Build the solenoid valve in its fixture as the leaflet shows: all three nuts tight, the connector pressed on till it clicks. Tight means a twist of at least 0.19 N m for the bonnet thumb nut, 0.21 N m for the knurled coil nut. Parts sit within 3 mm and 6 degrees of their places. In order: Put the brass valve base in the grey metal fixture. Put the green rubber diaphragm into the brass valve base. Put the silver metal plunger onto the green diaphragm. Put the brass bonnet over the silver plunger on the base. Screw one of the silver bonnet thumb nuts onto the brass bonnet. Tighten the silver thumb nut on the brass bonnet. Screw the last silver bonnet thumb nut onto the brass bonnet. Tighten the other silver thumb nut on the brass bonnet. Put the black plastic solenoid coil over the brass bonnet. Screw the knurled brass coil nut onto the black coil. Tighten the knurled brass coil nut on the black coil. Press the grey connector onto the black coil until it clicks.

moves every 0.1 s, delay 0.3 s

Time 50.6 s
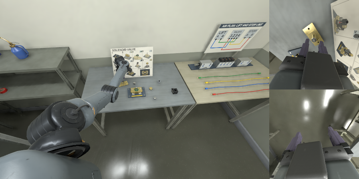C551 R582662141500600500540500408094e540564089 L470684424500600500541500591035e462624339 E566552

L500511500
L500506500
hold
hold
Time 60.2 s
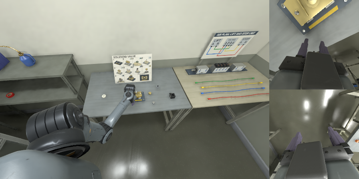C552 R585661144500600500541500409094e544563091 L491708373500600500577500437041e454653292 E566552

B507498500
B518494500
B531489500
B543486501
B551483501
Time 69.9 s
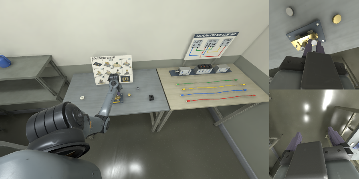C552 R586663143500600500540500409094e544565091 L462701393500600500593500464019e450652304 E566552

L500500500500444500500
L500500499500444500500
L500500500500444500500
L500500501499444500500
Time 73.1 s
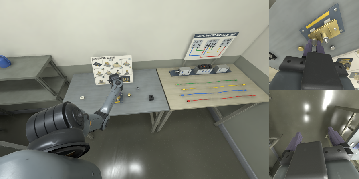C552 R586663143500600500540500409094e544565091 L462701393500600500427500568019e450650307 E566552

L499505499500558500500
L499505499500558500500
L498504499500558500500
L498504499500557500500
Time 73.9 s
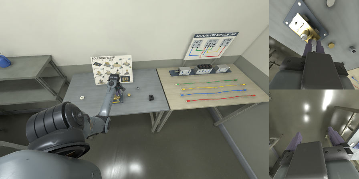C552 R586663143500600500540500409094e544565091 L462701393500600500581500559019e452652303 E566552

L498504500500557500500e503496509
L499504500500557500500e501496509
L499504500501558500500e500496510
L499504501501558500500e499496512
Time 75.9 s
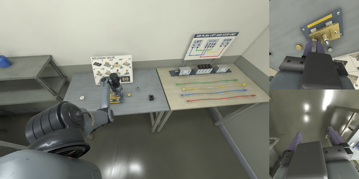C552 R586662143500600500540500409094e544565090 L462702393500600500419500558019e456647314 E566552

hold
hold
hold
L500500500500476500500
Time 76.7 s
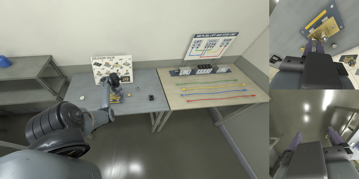C552 R586663143500600500540500409094e544565091 L462701393500600500421500561019e457647314 E566552

L500500500501443500500
L500501500501444500500
L500500500500444500500
L500500500500443500500
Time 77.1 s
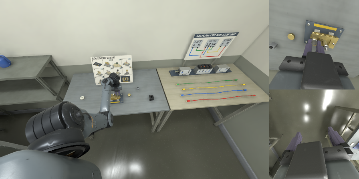C552 R586663143500600500540500409094e544565091 L462701393500600500403500478019e456649309 E566552

L500500500500443501500
L500501500500443501500
L500500500501444500500
L500500500501444500500
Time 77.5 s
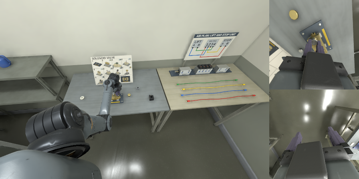C552 R586663143500600500540500409094e544565091 L462701393500600500455500411019e454651305 E566552

L500500500500444500500
L500500501500443500500
L500500500500443500500
L500500499500443500500
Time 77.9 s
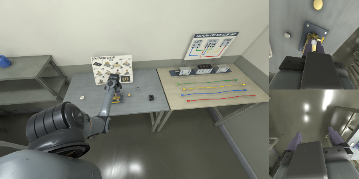C552 R586663143500600500540500409094e544565091 L462701393500600500540500408019e452652303 E566552

L500500500500444500500
L500500501500444500500
L500500500500444500500
L500500500500444500500
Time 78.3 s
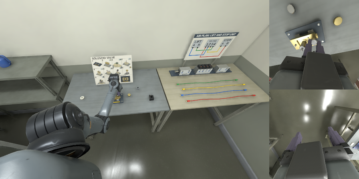C552 R586663143500600500540500409094e544565091 L462701393500600500596500472019e451652304 E566552

L500500500500443500500e498495513
L500500500500443500500
L500500500500444500500
L500500500500444500500
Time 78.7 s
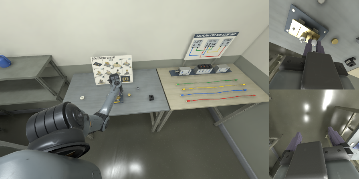C552 R586663143500600500540500409094e544565091 L462701393500600500583500556019e449651306 E566552

L500500500500444500500
L500500500500443500500e500498505
L500500500500443500500e500500500
L500500499500444500500e500500499
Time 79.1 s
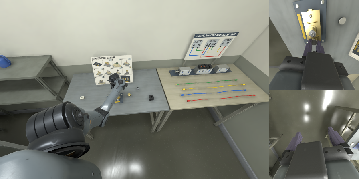C552 R586663143500600500540500409094e544565091 L462701393500600500510500599019e449648312 E566552

L500500500500443500500e500500499
L500500500500443500500e500501500
L500500500500443500500e500500501
L500500500500443500500e500500501
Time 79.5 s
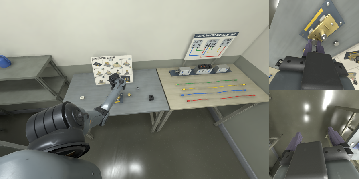C552 R586663143500600500540500409094e544565091 L462701393500600500430500572019e449647313 E566552

L500500500500443500500e500499502
L500500500500443500500e500498503
L500500500500447500500
L500500500500468500500
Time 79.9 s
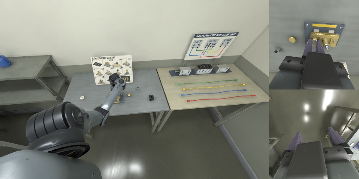C552 R586663143500600500540500409094e544565091 L462701393500600500400500492019e449647314 E566552

L500499501500489500500
hold
hold
L500504500
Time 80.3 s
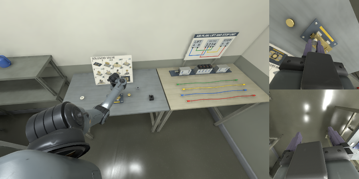C552 R586663143500600500540500409094e544565091 L462701393500600500424500436019e449646316 E566552

L500507500500505500500
L501505499500525500500
L500504499500546500500
L500504499500555500500
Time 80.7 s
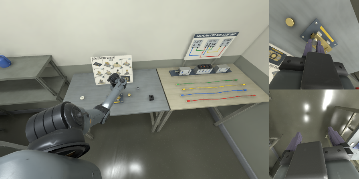C552 R586663143500600500540500409094e544565091 L462701393500600500424500435019e450646316 E566552

L500504499501558500500
L499504499501558500500
L499505499500558500500
L499504499500558500500
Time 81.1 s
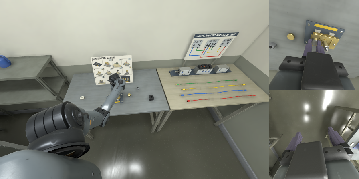C552 R586663143500600500540500409094e544565091 L462702393500600500400500498019e450648312 E566552

L499504499500558500500
L499504499500558500500
L499504499500558500500
L499505499500558500500
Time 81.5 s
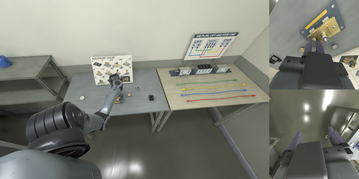C552 R586663143500600500540500409094e544565091 L462702393500600500435500576018e450650307 E566552

L499505499500558500500
L499504499500558500500
L499504499500558500500
L499504500500558500500
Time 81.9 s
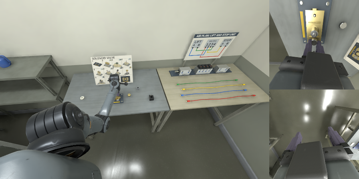C552 R586663143500600500540500409094e544565091 L462702393500600500517500599018e451651304 E566552

L499504500500558500500
L499504500500557500500
L499504500500558500500
L499504500500558500500e503497507
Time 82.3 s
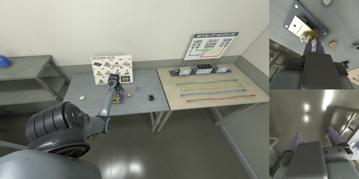C552 R586663143500600500540500409094e544565091 L462702393500600500581500559019e452652303 E566552

L499504500500558500500e503497509
L499504501500558500500e501497509
L499504501500558500500e500496510
L499504501500557500500e499495511
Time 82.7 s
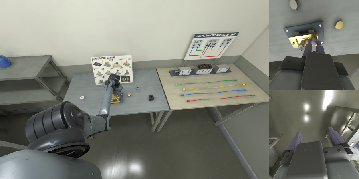C552 R586663143500600500540500409094e544565091 L462702393500600500594500465019e454651305 E566552

L500505500500558500500e498494512
L500505499500558500500
L500504499500558500500e497496509
L499504499500558500500e497499503
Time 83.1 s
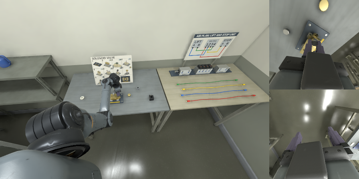C552 R586663143500600500540500409094e544565091 L462702393500600500543500410019e455649309 E566552

L499504499500558500500e496500500
L499504499500557500500e495501499
L499504500500558500500e495501499
L499504500500558500500e495501499
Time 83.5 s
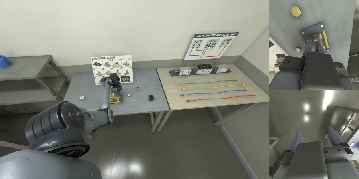C552 R586663143500600500540500409094e544565091 L462702393500600500448500414019e456647313 E566552

L499504500501558500500e495501499
L499504500501558500500e494501500
L499505500500558500500e495500501
L498505499500558500500e495498504
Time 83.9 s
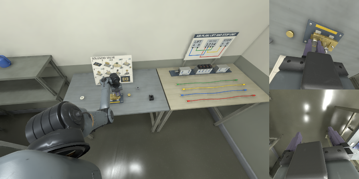C552 R586663143500600500540500409094e544565091 L462702393500600499401500485019e456647313 E566552

L498504499500553500500e495498505
L498501500500533500500e498499502
L498498500500512500500
L499497500
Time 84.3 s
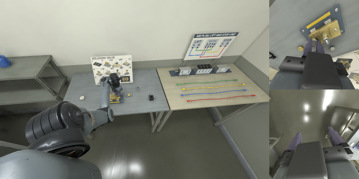C552 R586663143500600500540500409094e544565091 L462702393500600500419500558019e456647314 E566552

L500498500
hold
hold
hold
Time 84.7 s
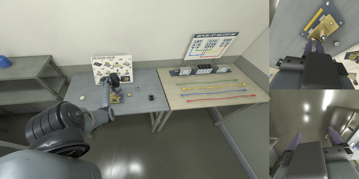C552 R586663143500600500540500409094e544565091 L462701393500600500439500579019e457646315 E566552

L500500500500476500500
L500500500500452500500
L500500499500444500500
L500500500501443501500
L500500500501443501500
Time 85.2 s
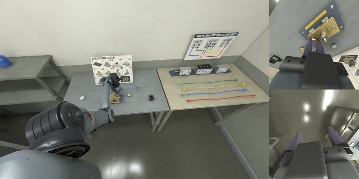C552 R586663143500600500540500409094e544565091 L462701393500600500421501561019e457647314 E566552

L500500500500443500500
L500501500500444500500
L500500500501444500500
L500500500500444500500
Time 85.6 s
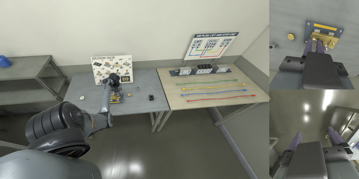C552 R586663143500600500540500409094e544565091 L462701393500600500403500478019e456650308 E566552

L500500500500443500500
L500500501500443500500
L500501500500444500500
L500500500500444501500
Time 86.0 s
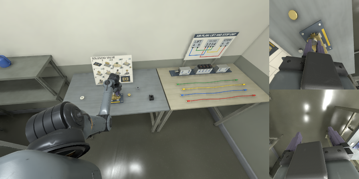C552 R586663143500600500540500409094e544565091 L462701393500600500455500411019e454651305 E566552

L500500500500443501500
L500500500500443500500
L500500500500444500500
L500500500500444500500
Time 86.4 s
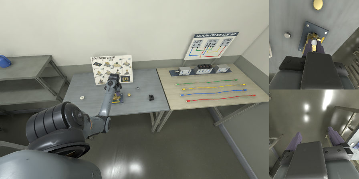C552 R586663143500600500540500409094e544565091 L462701393500600500540500408019e452652303 E566552

L500500500500443500500
L500500500500443500500
L500500500500444500500
L500500500500444500500
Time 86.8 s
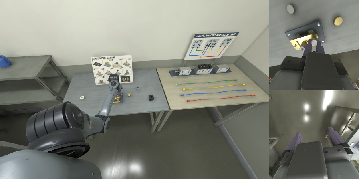C552 R586663143500600500540500409094e544565091 L462701393500600500596500472019e451652304 E566552

L500500500500443500500
L500500500500443500500
L500500500499444500500e499493516
L500500500500444500500
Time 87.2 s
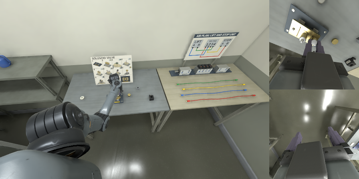C552 R586663143500600500540500409094e544565091 L462701393500600500583500556019e450651306 E566552

L501499501500443500500
L500500500499443500500e500498505
L500500500500444500500e499500499
L500501499500444500500e499500499
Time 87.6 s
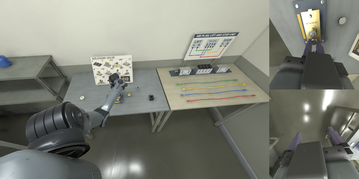C552 R586663143500600500540500409094e544565091 L462701393500600501510499599019e449648312 E566552

L500500500500443500500e500500500
L500499501500443500500e500500500
L500500500500443500500e500500499
L500500500500443500500e500500501
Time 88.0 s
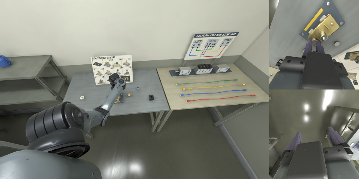C552 R586662143500600500540500409094e544565091 L462701393500600500430500572019e449647313 E566552

L500500500500443500500e500498503
L500500500500443500500e500498504
L500500500500447500500e500498504
L500500500500467500500
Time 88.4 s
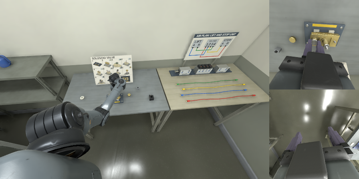C552 R586663143500600500540500409094e544565091 L462701393500600500400500503019e449647314 E566552

L500500500
hold
hold
L500504500
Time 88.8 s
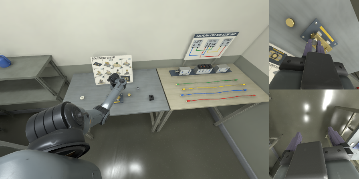C552 R586663143500600500540500409094e544565091 L462701393500600500424500435019e449646315 E566552

L500507500500504500500
L501505500500524500500
L500504499500546500500
L500505499500556500500
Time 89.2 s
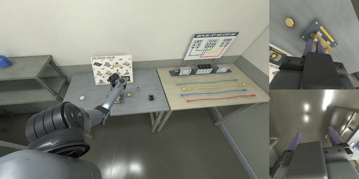C552 R586663143500600500540500409094e544565091 L462702393500600500423500436019e450647315 E566552

L499504499500558500500
L499504499500558500500
L499504499500557500500
L499504499501558500500
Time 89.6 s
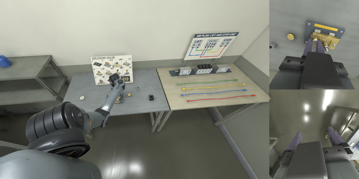C552 R586663143500600500540500409094e544565091 L462702393500600500400500499019e450648312 E566552

L499504499501558500500
L499504499500558500500
L499504499500558500500
L499504500500558500500
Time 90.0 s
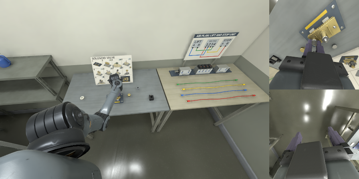C552 R586663143500600500540500409094e544565091 L462702393500600500435500576018e450650307 E566552

L500504499500558500500
L499504499500558500500
L499504500500557500500
L499504500500558500500
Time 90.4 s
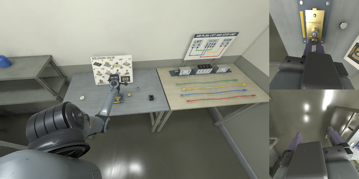C552 R586663143500600500540500409094e544565091 L462702393500600500517500598018e451652304 E566552

L499504500500558500500
L499504500500557500500
L499504500501558500500
L499504501501558500500e503497508
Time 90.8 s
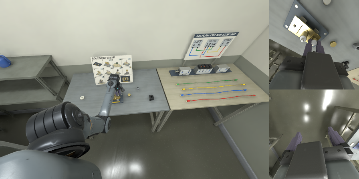C552 R586663143500600500540500409094e544565091 L462702393500600500587500550019e452652303 E566552

L499505500500558500500
L499505500500558500500
L499504499500557500500
L499504499500558500500
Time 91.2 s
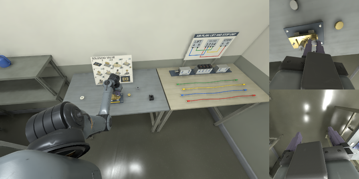C552 R586663143500600500540500409094e544565091 L462702393500600500594500465019e454651305 E566552

L499504499500558501500
L499505499500557501500
L498504500500557500500e495496508
L498504499500558500500e496499503
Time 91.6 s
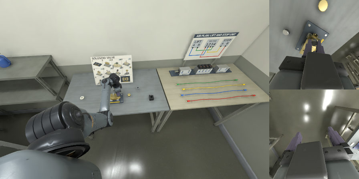C552 R586663143500600500540500409094e544565091 L462702393500600500533500405019e455649310 E566552

L498504499500558500500e495501500
L498504499500558500500e495501498
L498504500500558500500e494501499
L498504500500558501500e494502499
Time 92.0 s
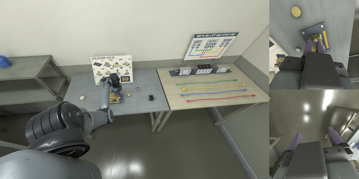C552 R586663143500600500540500409094e544565091 L462702393500600500448500414019e456647313 E566552

L498504500501558500500e494501500
L498504499501557500500e495501500
L499504498500557500500e496500501
L498504498500558500500e496499504
